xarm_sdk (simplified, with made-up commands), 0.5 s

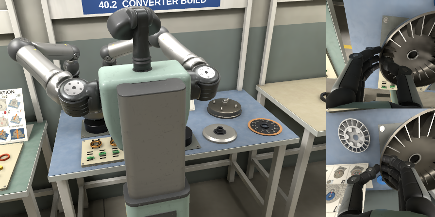R 564 98 123, -1 0 -100, 0 100 0, 0, tips 0 -8 142, 23 9 145, 0 6 144, -23 9 145. L 564 292 124, 0 1 -100, 0 -100 -1, 0, tips 0 5 143, 23 -6 146, 0 -9 146, -23 -6 146. Base. Camera -878 135 827, 87 -19 -47, -22 -97 -2
right.set_servo_cartesian([563.7, 98.0, 122.9, -179.9, -0.3, 180.0])
right.set_gripper_position(0)
right.move_thumb(0.0, -8.5, 141.9)
right.move_index(23.0, 9.5, 145.4)
right.move_middle(0.0, 6.2, 143.6)
right.move_ring(-23.0, 9.3, 145.2)
left.set_servo_cartesian([563.8, 291.9, 123.5, -179.3, 0.3, 0.2])
left.set_gripper_position(0)
left.move_thumb(0.0, 5.0, 143.0)
left.move_index(23.0, -6.3, 146.3)
left.move_middle(0.0, -9.1, 145.8)
left.move_ring(-23.0, -6.3, 146.4)
base.move(0.0, 0.0, 0.0)

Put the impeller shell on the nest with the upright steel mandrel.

right.set_servo_cartesian([564.1, 99.3, 178.9, -179.9, -0.1, 180.0])
right.move_thumb(0.0, 14.7, 127.7)
right.move_index(23.0, -5.4, 138.4)
right.move_middle(0.0, -1.2, 139.8)
right.move_ring(-23.0, -4.4, 139.0)
left.set_servo_cartesian([563.8, 290.7, 180.1, -179.5, 0.1, 0.0])
left.move_thumb(0.0, -19.7, 126.4)
left.move_index(23.0, 10.2, 138.2)
left.move_middle(0.0, 6.5, 138.7)
left.move_ring(-23.0, 10.3, 138.2)
base.move(0.0, -0.2, 0.0)
